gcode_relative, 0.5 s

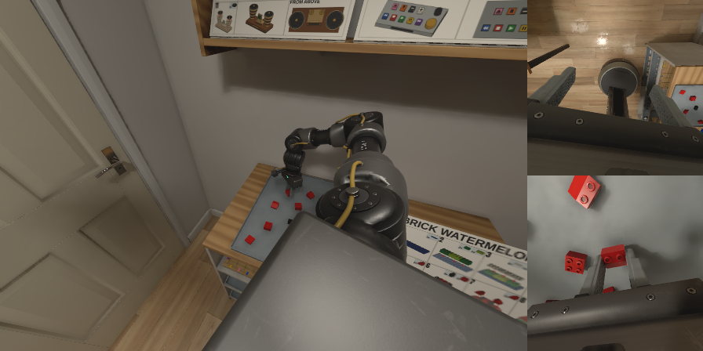R 346 -636 55, 0 0 -100, 87 -50 0, 30. L 586 185 483, 0 0 -100, 0 -100 0, 110. Base. Head -54 41. Camera 99 -69 693, 44 -61 -66, -81 -58 0

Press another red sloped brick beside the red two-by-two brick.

T1 G91 G1 X-65.1 Y-28.1 Z12.5 A0.2 B-0.3 C27.9 S0.1
